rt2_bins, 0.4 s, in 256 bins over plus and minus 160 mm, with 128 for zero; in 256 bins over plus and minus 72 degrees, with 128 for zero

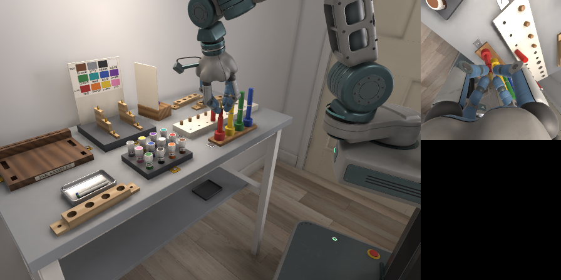R 497 188 122, -6 -25 -97, -13 -96 26, 18, tips 0 -19 157, 19 0 157, 0 19 158, -19 0 157. Base. Camera 173 850 408, 41 -77 -48, -87 -49 4

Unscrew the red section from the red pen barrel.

0 128 128 121 132 108 49 225 128 128 128 128 128 128 128 128 128 128 128 128 128 128 128
